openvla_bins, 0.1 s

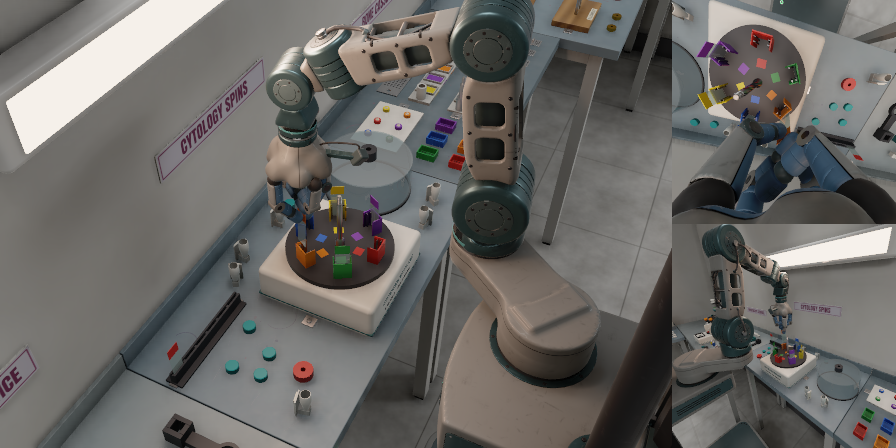R -58 -19 1243, 0 72 69, -84 38 -39, 0, tips 0 -8 157, -23 0 96, 0 8 157, 16 0 128. Base. Camera 1055, -1 -72 -69

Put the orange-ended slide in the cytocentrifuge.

128 128 128 128 128 128 0 128 128 128 128 128 128 128 128 128 128 128 128 128 128 128
